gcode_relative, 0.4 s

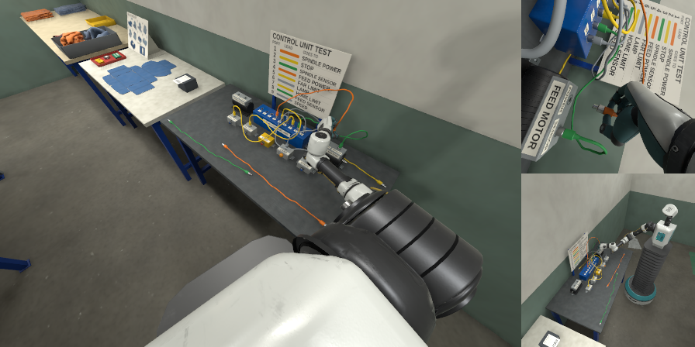R 389 -681 178, -21 -90 -37, 96 -26 9, 3, tips 18 34 106, 19 58 106, 6 45 62, -10 43 55, -22 42 50. Base. Head -33 55. Camera 52 -45 730, 48 -31 -82, -54 -84 0

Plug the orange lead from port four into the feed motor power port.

G91 G1 X0.7 Y0.0 Z-28.5 A0.0 B0.0 C0.0 S0.3
M100 (thumb) -0.4 -5.3 3.1
M100 (index) -1.1 4.0 2.0
M100 (middle) 0.0 0.0 1.5
M100 (ring) -0.9 -0.3 1.4
M100 (little) -0.3 -0.2 1.2
